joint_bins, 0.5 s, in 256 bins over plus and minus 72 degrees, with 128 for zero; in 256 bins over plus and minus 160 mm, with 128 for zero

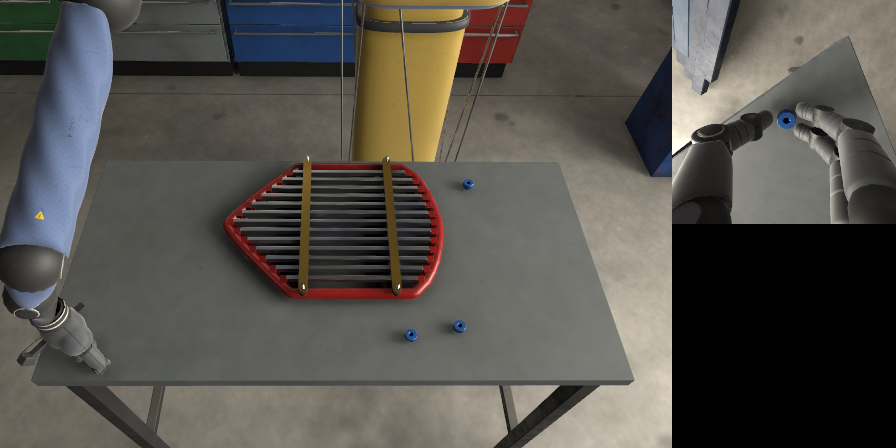R joints 81 42 -126 41 -54 24 -133, 874 -715 877, 0 -1 -100, -61 -80 1, 28, tips 0 -26 176, 15 25 178, -15 25 178. Torso joints 928. Base. Camera 1266 -232 1881, -59 1 -81, -1 100 1

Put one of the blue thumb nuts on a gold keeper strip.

127 128 128 127 128 129 128 47 128 128 128 128 128 128 128 128 128 128 128 128 128
